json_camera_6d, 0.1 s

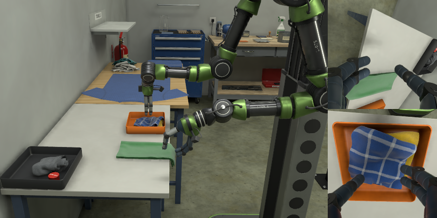R -85 3 1586, -1 93 37, 14 37 -92, 62, tips 0 -40 146, 12 39 146, -12 39 146. L 31 150 1131, -53 76 38, -83 -39 -39, 42, tips 0 30 145, 12 -29 147, -12 -29 146. Base. Camera 686, 1 -93 -37
{"right": {"position": [-0.085, 0.003, 1.586], "rotation": [0.991, -0.042, 0.129, 0.135, 0.366, -0.921], "gripper": 0.062, "thumb": [0.000, -0.040, 0.146], "index": [0.012, 0.039, 0.146], "middle": [-0.012, 0.039, 0.146]}, "left": {"position": [0.031, 0.150, 1.131], "rotation": [0.150, 0.525, -0.838, -0.835, -0.387, -0.392], "gripper": 0.042, "thumb": [0.000, 0.030, 0.145], "index": [0.012, -0.029, 0.147], "middle": [-0.012, -0.029, 0.146]}, "base": [0.000, 0.000, 0.000]}

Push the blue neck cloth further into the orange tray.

{"right": {"position": [-0.081, 0.022, 1.589], "rotation": [0.999, -0.011, 0.048, 0.048, 0.368, -0.929], "gripper": 0.062, "thumb": [0.000, -0.040, 0.145], "index": [0.012, 0.039, 0.147], "middle": [-0.012, 0.039, 0.147]}, "left": {"position": [0.031, 0.150, 1.131], "rotation": [0.150, 0.526, -0.837, -0.836, -0.385, -0.392], "gripper": 0.042, "thumb": [0.000, 0.030, 0.146], "index": [0.012, -0.029, 0.146], "middle": [-0.012, -0.029, 0.147]}, "base": [0.000, 0.000, 0.000]}
